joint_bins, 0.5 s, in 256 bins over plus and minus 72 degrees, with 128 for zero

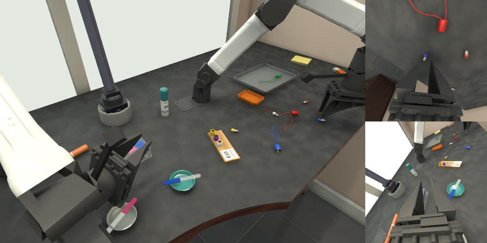R joints 19 31 104 79 15 70, 302 -32 143, -45 87 -22, 88 39 -26, 23. L joints -37 38 73 69 90 6, 373 533 38, 0 0 -100, -69 73 0, 23. Camera 623 -146 447, -66 43 -61, 54 84 0

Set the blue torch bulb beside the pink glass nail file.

128 128 128 128 128 128 77 128 129 129 126 128 128 78
